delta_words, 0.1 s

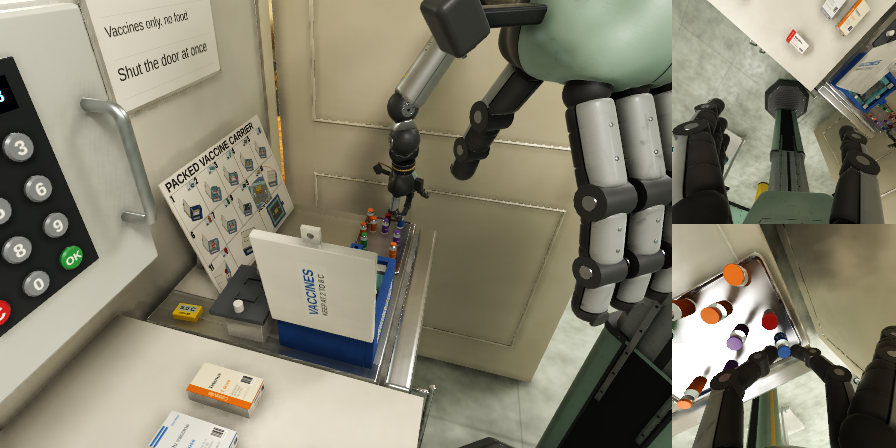R 189 612 943, 9 99 11, 62 -14 77, 12, tips 0 -16 145, 23 102 130, 0 14 147, -23 100 132. L 127 139 219, 0 100 0, -31 0 95, 126, tips 0 76 145, 23 -74 147, 0 -74 147, -23 -74 147. Base. Camera 665, 0 57 82, 100 -1 0

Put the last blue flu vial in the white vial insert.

R right 0 close 12t500502499i500497502m500497499r500500499 L right 0 tipaway 0 B500500500
